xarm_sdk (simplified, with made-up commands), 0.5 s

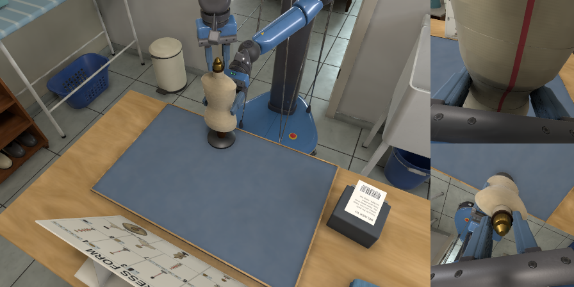R 684 7 324, 1 0 -100, 60 -80 0, 33. L 686 6 169, 96 0 -27, 0 -100 0, 86. Base. Camera 1269 346 821, -53 -33 -78, -48 88 -5
right.set_servo_cartesian([684.3, 6.5, 323.8, 179.8, -0.2, 37.1])
right.set_gripper_position(299)
left.set_servo_cartesian([686.1, 6.4, 168.5, -180.0, -74.3, 0.0])
left.set_gripper_position(776)
base.move(0.0, 0.0, 0.0)

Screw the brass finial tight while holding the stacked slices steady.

right.set_servo_cartesian([684.1, 6.5, 323.9, 179.8, -0.2, 102.2])
left.set_servo_cartesian([686.3, 6.4, 168.2, -180.1, -74.1, 0.1])
left.set_gripper_position(751)
base.move(0.2, 0.1, 0.0)
